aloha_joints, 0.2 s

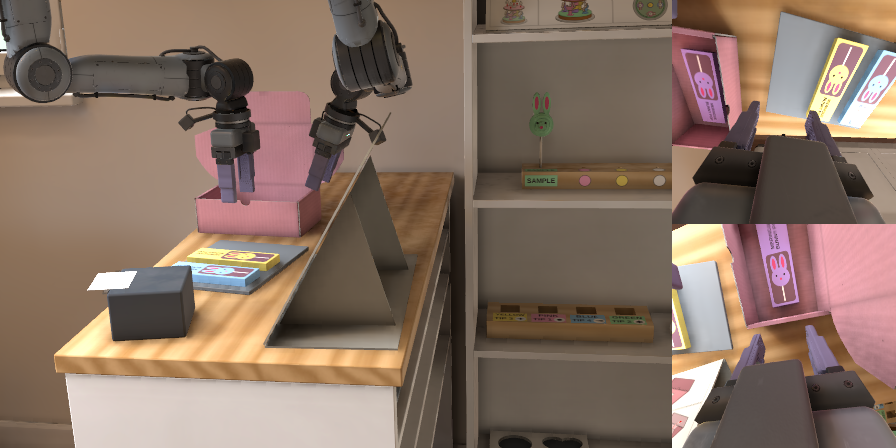R joints 5 11 -8 80 -74 -55 -8, 396 -135 107, 2 38 -93, 100 -5 0, 60. L joints 0 5 -45 92 -62 -87 11, 244 -20 118, 1 0 -100, -100 9 -1, 67. Torso joints 726. Base. Camera -1338 -641 534, 93 25 -28, 25 -97 -5
[0.001, 0.084, -0.781, 1.609, -1.074, -1.511, 0.192, 0.71, 0.092, 0.196, -0.134, 1.390, -1.290, -0.957, -0.136, 0.64, 0.726, 0.000, 0.000, 0.000]

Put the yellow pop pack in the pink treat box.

[0.002, 0.166, -0.977, 1.644, -0.978, -1.458, 0.272, 0.71, 0.092, 0.196, -0.134, 1.390, -1.288, -0.957, -0.137, 0.64, 0.726, 0.000, 0.000, 0.000]
